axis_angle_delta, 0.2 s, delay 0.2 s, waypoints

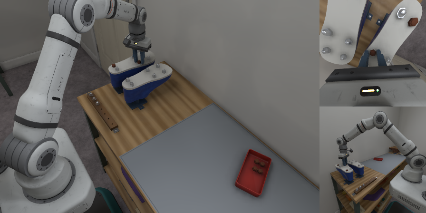R 603 319 154, 0 0 -100, -55 84 -1, 24. Base. Camera 148 -484 810, 40 55 -73, 82 -57 2

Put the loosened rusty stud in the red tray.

position: -0.1 0.0 0.0; rotation: 0.00 0.00 -1.00 14.7; gripper: 0.0
base: 0.0 0.0 0.0
